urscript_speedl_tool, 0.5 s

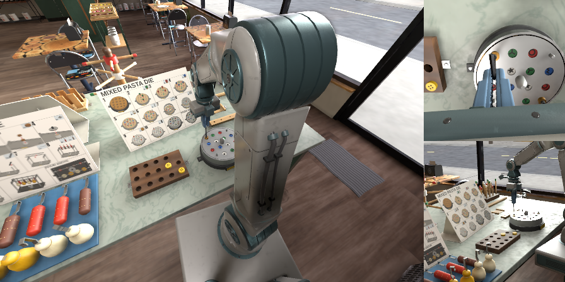R -27 462 477, 0 100 0, 86 0 51, 4. Camera 627, 0 77 64, 100 0 0

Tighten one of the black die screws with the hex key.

speedl(in_tool([0.001, 0.000, 0.000, -0.01, 0.01, 1.95]), a=5)
rq_move(255)
